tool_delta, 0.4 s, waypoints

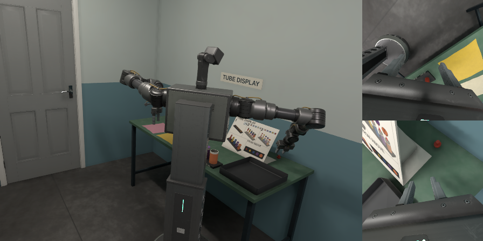R 774 704 1667, -2 82 57, 100 1 3, 40. L -156 604 1883, 0 100 0, 25 0 97, 88. Base. Camera 1636, 2 30 95, 100 -7 0

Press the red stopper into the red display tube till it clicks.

R524561545502507497500 L500500500 B500500500
